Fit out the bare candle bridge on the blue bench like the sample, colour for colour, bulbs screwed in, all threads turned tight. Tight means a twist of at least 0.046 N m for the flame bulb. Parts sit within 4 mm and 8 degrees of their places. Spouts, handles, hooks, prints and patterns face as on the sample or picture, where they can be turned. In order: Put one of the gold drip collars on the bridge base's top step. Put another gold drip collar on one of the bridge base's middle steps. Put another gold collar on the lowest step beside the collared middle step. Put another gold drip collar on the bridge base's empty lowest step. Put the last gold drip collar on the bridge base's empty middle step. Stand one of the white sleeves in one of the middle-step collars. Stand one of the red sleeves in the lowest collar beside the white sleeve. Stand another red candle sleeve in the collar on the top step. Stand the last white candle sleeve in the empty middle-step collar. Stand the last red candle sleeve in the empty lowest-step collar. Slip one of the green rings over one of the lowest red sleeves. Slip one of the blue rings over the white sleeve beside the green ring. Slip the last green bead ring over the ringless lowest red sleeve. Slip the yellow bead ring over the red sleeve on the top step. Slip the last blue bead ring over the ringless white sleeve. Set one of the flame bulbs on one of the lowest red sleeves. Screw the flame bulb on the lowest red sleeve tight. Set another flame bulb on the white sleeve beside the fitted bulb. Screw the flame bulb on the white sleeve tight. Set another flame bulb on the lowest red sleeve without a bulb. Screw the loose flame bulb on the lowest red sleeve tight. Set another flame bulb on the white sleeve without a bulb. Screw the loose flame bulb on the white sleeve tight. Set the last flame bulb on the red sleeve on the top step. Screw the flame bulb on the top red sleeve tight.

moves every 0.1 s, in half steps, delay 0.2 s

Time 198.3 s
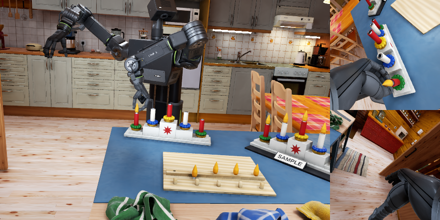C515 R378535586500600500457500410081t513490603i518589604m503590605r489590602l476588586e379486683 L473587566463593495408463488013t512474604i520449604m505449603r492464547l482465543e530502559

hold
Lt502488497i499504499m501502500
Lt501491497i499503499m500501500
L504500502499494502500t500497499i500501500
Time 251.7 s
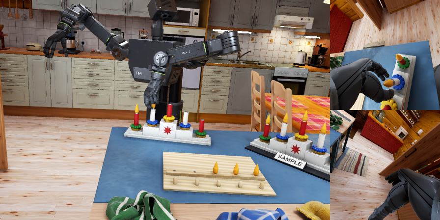C515 R378535586500600500457500410081t513490603i518589604m503590605r489590602l476588586e379486683 L491580562523592531556462574029t512481604i520440605m505440605r492466555l482467550e567508564

L511500504498340499500e449460497
L511500506498344499500e445454500
L511498506498362499500e452460501
L509498505498386499500e457462504
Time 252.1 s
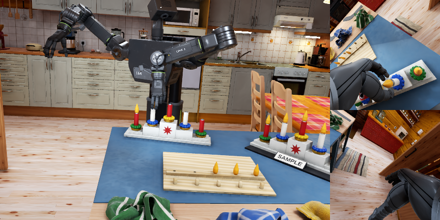C515 R378535586500600500457500410081t513490603i518589604m503590605r489590602l476588586e379486683 L491580563492592537481462590029t512481604i520440605m505440605r492466555l482467550e562503563

L507498504498424499500e469472503
hold
L502498501500482500500
hold
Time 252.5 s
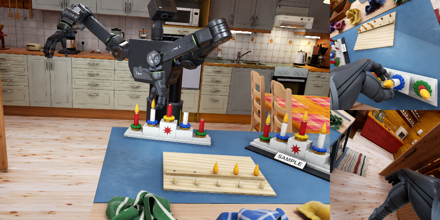C515 R378535586500600500457500410081t513490603i518589604m503590605r489590602l476588586e379486683 L492580563473593526434463566029t512481604i520440605m505440605r492466555l482467550e556497564

hold
hold
L501500503500506500500t500498500i500503500m500502500
L501500503500512500500t500492500i500509500m500508500
L502500501500516500500t500489500i500511500m500512500
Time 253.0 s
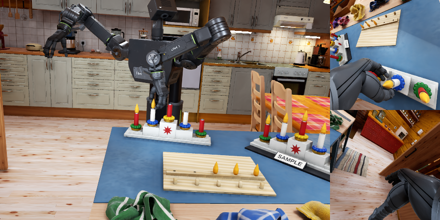C515 R378535586500600500457500410081t513490603i518589604m503590605r489590602l476588586e379486683 L492580563472593525431462562029t512481604i520440605m505440605r492466555l482467550e554496564

L500498500500520500500t500499500i500502500m500501500
L500498500500522500500t501495499i500501499m500500499r500500499l500500499
L501500498500526500500t501490497i499502498m500500498r500500497l500500498
L501500498500544500500t501488496i499504498m500503498l501500498
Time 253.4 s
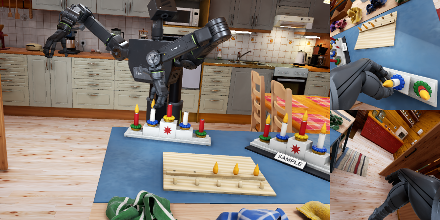C515 R378535586500600500457500410081t513490603i518589604m503590605r489590602l476588586e379486683 L492580563474593527437462568017t512477605i520447606m505447605r492466555l482467550e555497564

L499500497500566500500t501487496i499506498m500505498l501500498
L497500496500600500500r500500498l501499498e528512504
L496500495499626502500m500503500r500500498
L493498496499646502500r500500498l500500498e545534502
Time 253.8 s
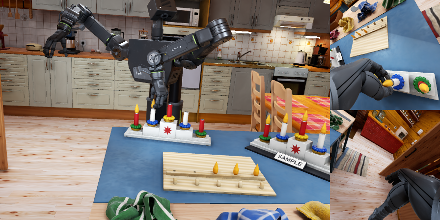C515 R378535587500600500457500410081t513490603i518589604m503590605r489590602l476588586e379486683 L491580563480593532451462579014t513475604i519448605m505448603r492466553l482467548e557498564

L492498498499656502500r500500498l500500498e549550497
L491500500499660502500m500503499r500500498e547562494
L492500502499660502500
L493500505499660502500r500499498l500500498
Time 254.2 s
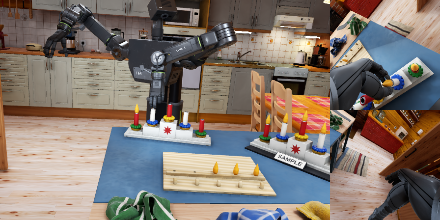C515 R378535586500600500457500410081t513490603i518589604m503590605r489590602l476588586e379486683 L491580563510592537524462589014t512475604i520448605m505449604r492466550l482466546e564504564

L493498505499660502500
L493500508499660502500
L495500509501658503500e490520490
L499500511501660503500r499499499l500499499e483516489
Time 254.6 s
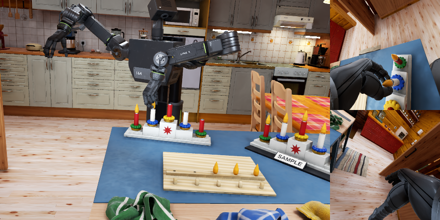C515 R378535586500600500457500410081t513490603i518589604m503590605r489590602l476588586e379486683 L491580563533592520579462549014t512475604i520448605m505449604r492465548l482466544e567509563

L500498512502660501500
L503500511500660500500e470514484
L505500512500660500500e466508484
L506500510502660501500e463504484
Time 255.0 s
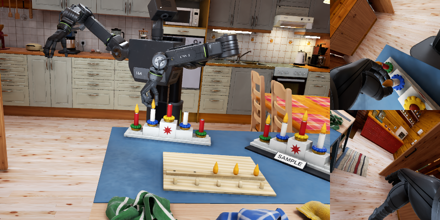C515 R378535586500600500457500410081t513490603i518589604m503590605r489590602l476588586e379486683 L490580563535592485585462463014t513474604i520448605m505449604r491464547l482465543e565513561

L509500509502660501500e461492488
L510500508502660501500e456476492
L511500506500660500500t501489497m500504498e453452499
L511500504500660500500e451440505
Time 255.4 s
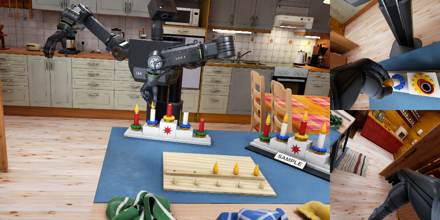C515 R378535586500600500457500410081t513490603i518589604m503590605r489590602l476588586e379486683 L490581564515593465537462415013t513474604i520448605m505449604r491464547l482465543e561513559

L512500502501658498500e454438509
L512498500501638498500e465452510
L510498499501612498500e471456511
L507498499500572500500e478468511
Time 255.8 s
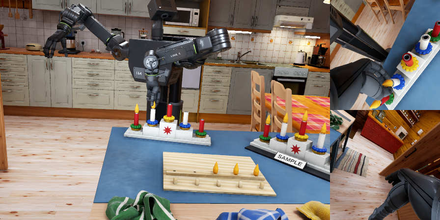C515 R378535586500600500457500410081t513490603i518589604m503590605r489590602l476588586e379486683 L491581564480593468452462421013t512475604i520448605m505449604r491464547l482465543e553503560

L504498500498540499500
hold
hold
hold
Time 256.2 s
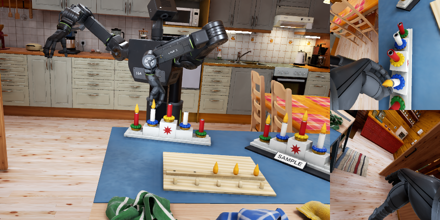C515 R378535586500600500457500410081t513490603i518589604m503590605r489590602l476588586e379486683 L491581564470593478426463444013t512475604i520449604m505449604r491464547l482465543e551500561

hold
L503498504500494500500t501491498i500503500
L503498504500486500500t500497500i500501500m500501500
L501500503500476500500t500501500i500499500m500499500
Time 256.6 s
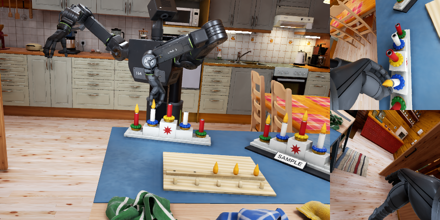C515 R378535586500600500457500410081t513490603i518589604m503590605r489590602l476588586e379486683 L491581564470593478424463447014t512475604i520449605m505449604r491464547l482465543e551499562

L501500503499464502500t500501500m500498500
L498500504499442502500t500502500i500498500m500497500e502498501
L497500505500420500500t500502500i500497500m500497500
L494498503500392500500t501504499i500495500m500494500r500501501l500500501
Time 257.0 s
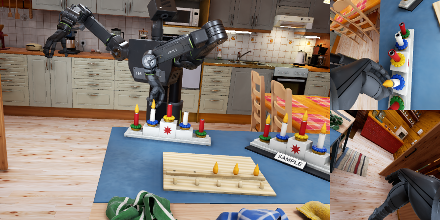C515 R378535586500600500457500410081t513490603i518589604m503590605r489590602l476588586e379486683 L491581564472593475430463439016t512477604i520448605m505448604r491464547l482465543e551499562

L492498502500368500500t501504500i500495500m500494501r500500503l501502502e522516498
L490498501499354502500i500495500r500501503l500501503e535532494
L491500500501346503500r501502504l501502504e547548494
L492500498501344503500r500501505l500501505e550548496
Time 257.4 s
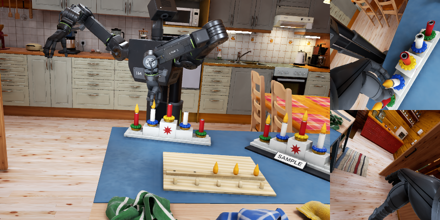C515 R378535586500600500457500410081t513490603i518589604m503590605r489590602l476588586e379486683 L491581564488593464469462413025t512480604i520443605m505443604r491465548l482466544e552499562

L493500496502342501500m500499500r500501504e548542499
L496498495502342501500r500500503e543528505
L497498494502342501500e541520509
L498498492502342501500r500500501
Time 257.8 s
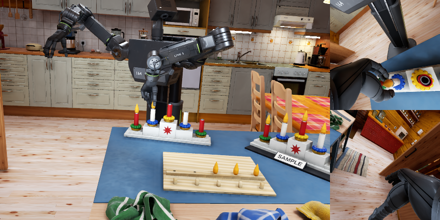C515 R378535586500600500457500410081t513490603i518589604m503590605r489590602l476588586e379486683 L490581564518592466543462418029t513482604i520440605m505440605r491466554l482468549e559506561

L498498492499342502500r500500501e532514508
L500498491499342502500
L502498492499342502500
L507500492499342502500
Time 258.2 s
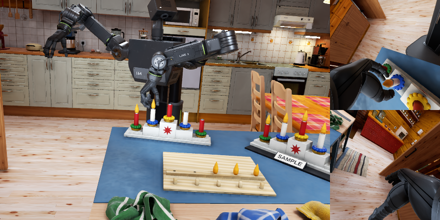C515 R378535586500600500457500410081t513490603i518589604m503590605r489590602l476588586e379486683 L490581563537592491590462478029t513482604i520440605m505440605r492466555l482468549e565508562

L507500495499342502500
L509498496499342502500
L509498496499342502500e480480498
L510498499499342502500e469468499
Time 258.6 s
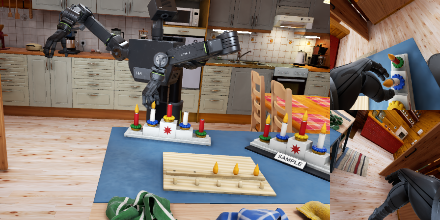C515 R378535586500600500457500410081t513490603i518589604m503590605r489590602l476588586e379486683 L491581563529592525570462560029t513482604i520440605m505440605r492466555l482468549e567508564

L512498500499342502500e460464499
L511498501498342499500e455468496
L511500506498342499500e445456500
L510500508498342499500e443456501
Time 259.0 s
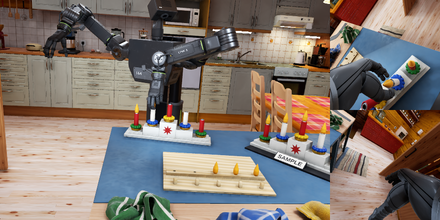C515 R378535586500600500457500410081t513490603i518589604m503590605r489590602l476588586e379486683 L491581563500592538501462592029t513482604i520440605m505440605r492466555l482468549e562503563

L509498509498346499500e436444508
L507498508498362499500e445452509
L505498507499384497500e450456512
L506498506501422498500e466470509
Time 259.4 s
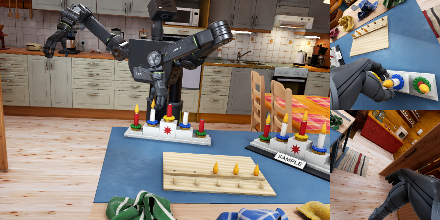C515 R378535586500600500457500410081t513490603i518589604m503590605r489590602l476588586e379486683 L492581563472592526432462563029t513482604i520440605m505440605r492466555l482468549e554496564

hold
hold
hold
L502500501
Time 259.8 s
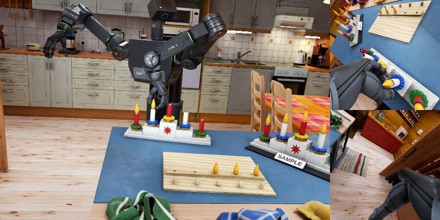C515 R378535586500600500457500410081t513490603i518589604m503590605r489590602l476588586e379486683 L492580563465593513413462531029t513482604i520440605m505440605r492466555l482468549e550492565

hold
Lt500497500i500501500m500502500
L502500501500506500500t500491500i500507500m500508500
L502498501500512500500t500488500i500510500m500511500
L502498501500516500500t500492500i500510500m500510500
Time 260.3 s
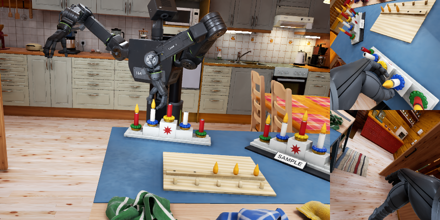C515 R378535586500600500457500410081t513490603i518589604m503590605r489590602l476588586e379486683 L492581563464593512412462529028t513480604i520440605m505441605r492466555l482468549e549492565

L502498501498518499500t500497499i500498500m500498500
L503500499499522502500t501492496i499498499m500498498r500500498l501499499
L503500499499526502500t501485494i499501498m499501497l501499498
L503500499500544500500t501484494i499504498m499504497r500500497
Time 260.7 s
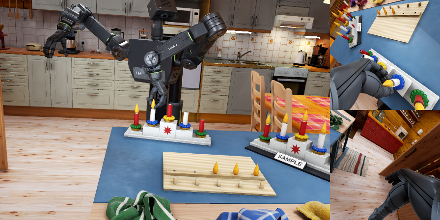C515 R378535586500600500457500410081t513490603i518589604m503590605r489590602l476588586e379486683 L492580563466593515415463536016t513476605i520447605m506448605r492466555l482468549e550492565

L502500496500566500500t501483495i499506499m500506499l501500498
L501500494500600500500m500505499r500500498l500500498e526508503
L500500491499628502500r500500498
L498500492499648502500r500500498l500500498
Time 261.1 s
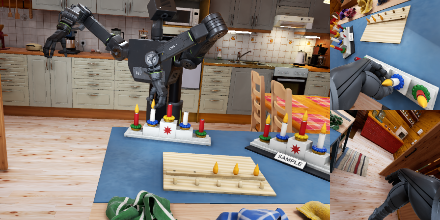C515 R378536587500600500457500410081t513490603i518589604m503590605r489590602l476588586e379486683 L491581563470593523426463556013t513473604i519447604m505448604r492466553l483467547e551493565

L495500493500656500500t501484494r500500498e557546495
L493500496500658500500r500500498l500499498e563566489
L492500498499660502500e561576488
L492500498499660502500r500499498e553572490
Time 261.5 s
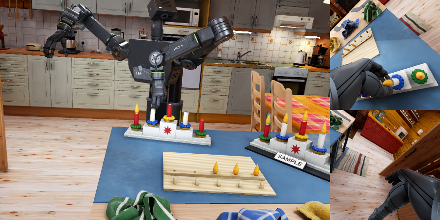C515 R378535587500600500457500410081t513490603i518589604m503590605r489590602l476588586e379486683 L491581563494592538486462591013t513474604i519448604m505448604r492466550l482467545e557496565

L493500501499660502500e540556494
L492500502499660502500
L493500505499660502500m500505498r500499499l500499499
L493500508501660503500e502524492
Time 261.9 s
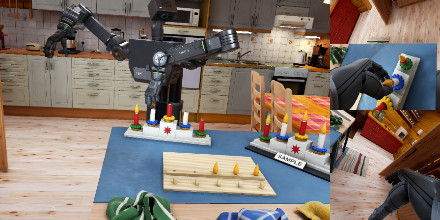C515 R378535586500600500457500410081t513490603i518589604m503590605r489590602l476588586e379486683 L491581563525592529559461571013t513473604i519448605m505448604r492465548l482466544e566506564

L495500509501660503500e492520489
L497500510501662503500e484518487
L499500511501662503500e481518485
L500500512502662501500e471518482
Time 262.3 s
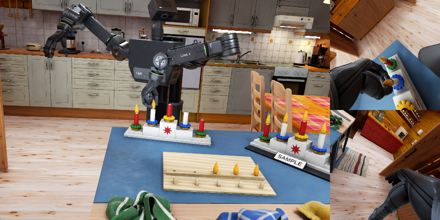C515 R378535586500600500457500410081t513490603i518589604m503590605r489590602l476588586e379486683 L491581563538592501592462502013t513473604i519448605m505448604r492465548l482465543e567510563

L503500511502660501500e466508484
L506500510502660501500e463506484
L506500510502660501500e461492488
L509500509500662500500t499485495r499499499e456476492
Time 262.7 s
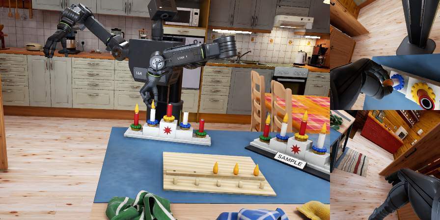C515 R378535586500600500457500410081t513490603i518589604m503590605r489590602l476588586e379486683 L491581563525593472562462431013t514473604i519447605m505448604r492465548l482465543e564513560

L510500508500658500500e454460497
L511498506501638498500e458450502
L510498503501612498500e463454505
L507498504501574498500t493486495e475468504
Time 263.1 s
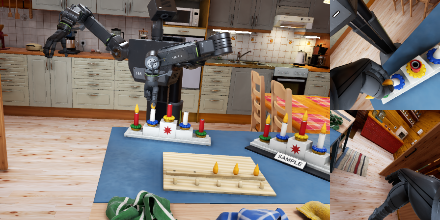C515 R378535586500600500457500410081t513490603i518589604m503590605r489590602l476588586e379486683 L491581564495592462489462408012t517473604i519447605m505449604r491464547l482465543e558510559

hold
Lt491487495m500506497
hold
hold
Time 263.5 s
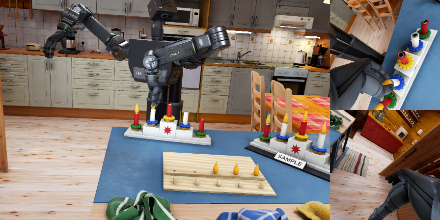C515 R378535586500600500457500410081t513490603i518589604m503590605r489590602l476588586e379486683 L491581564481593468454463419012t518472604i519448605m505448604r491464547l482465543e554505560

Lt490487495m501506497
Lt494491497i500503499m501505498
Lt497497499i500501499m500502499
L498500504t500501500i500499500m499500500
Lt500501500i500498500m499499500
Lt500501500i500497501m500497501
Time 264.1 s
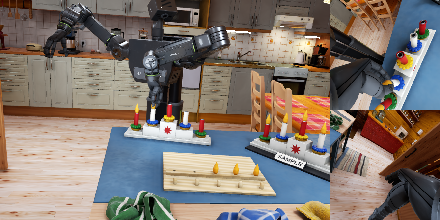C515 R378535586500600500457500410081t513490603i518589604m503590605r489590602l476588586e379486683 L491581564481593468453463420012t518473604i519448604m505448604r491464547l482465543e554504560

Lt499502499i500497500m500496500
Lt498505500i500495500m500495500r500501501l500500501
Lt495506500i500495500m500495500l500500502
Lt493507501m501496501r500502505l500501503
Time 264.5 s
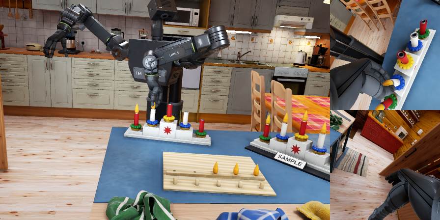C515 R378535586500600500457500410081t513490603i518589604m503590605r489590602l476588586e379486683 L491581564481593468453463420020t519477604i519445604m504444604r491464547l482465543e554504560

Lt495503501i501497501m501497501r500501504l501502505
L502496501
L502484501r500500502l500500502
L502466501r500500502l500500501e502474513
